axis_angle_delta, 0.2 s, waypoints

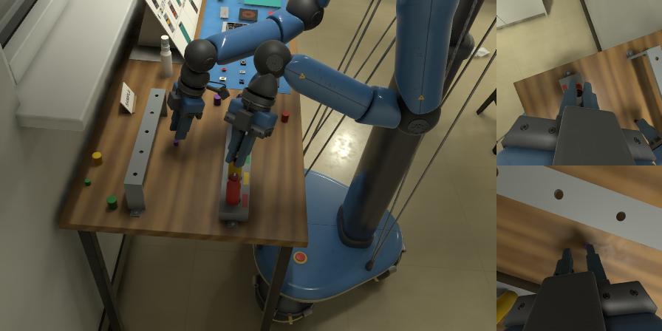R 487 106 63, 24 14 -96, 48 -87 -1, 26. L 332 294 176, 25 43 -87, 87 -50 0, 13. Base. Camera 336 959 891, -3 -67 -74, -100 -4 8

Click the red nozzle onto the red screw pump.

right position: 1.1 -0.8 -0.9; rotation: -0.16 0.10 -0.98 6.1
left position: 0.0 0.0 0.0; gripper: 0.0
